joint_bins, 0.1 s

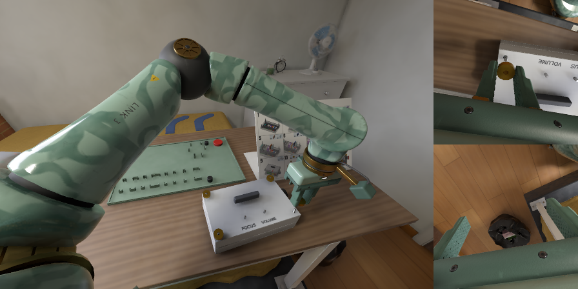R joints 65 85 -35 115 146 -136 46, 401 -442 981, 0 0 -100, -56 83 0, 110. L joints 128 8 -119 87 141 -81 138, 517 19 927, 0 0 -100, -74 67 0, 24. Torso joints 234. Base. Head 36 35. Camera 183 51 1285, 66 47 -58, 58 -81 0

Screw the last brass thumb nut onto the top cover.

128 128 128 128 128 128 128 255 125 128 127 128 124 131 128 1 128 128 128 128 128 128
